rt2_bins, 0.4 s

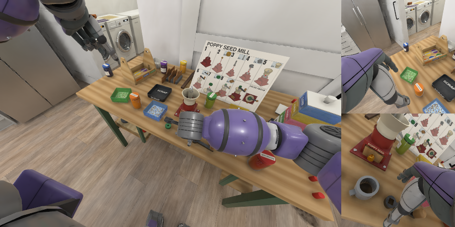R 426 -1 48, -1 -5 -100, 95 -33 1, 96, tips 15 -10 124, 24 104 125, 7 104 125, -10 40 66. L 428 329 357, 32 -13 -94, -36 -93 0, 44, tips 15 -6 124, 15 -87 125, 6 -44 74, -10 -40 66. Base. Head 18 49. Camera 138 24 502, 62 21 -76, 31 -95 0

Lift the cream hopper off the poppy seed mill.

0 155 133 160 142 122 119 0 128 128 128 128 128 128 128 128 128 128 128 128 128 128 128 128 128 128 137 128 128 128 128 128 128 128 128 128 128 128 128 128 128 128 128 128
